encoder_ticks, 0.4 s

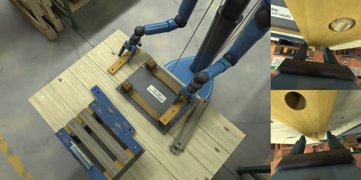R joints 25 0 99 25 -57 -33, 574 -358 22, 76 4 -65, -5 100 0, 72. L joints -7 2 112 -6 -64 8, 606 173 107, 78 0 -63, -1 100 0, 53. Torso joints 708. Base. Camera 1083 278 1328, -27 -28 -92, -71 70 0
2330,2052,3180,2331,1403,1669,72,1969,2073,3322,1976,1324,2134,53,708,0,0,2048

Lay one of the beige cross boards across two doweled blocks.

2328,2055,3176,2328,1403,1672,72,1973,2076,3291,1983,1330,2133,43,707,0,0,2048
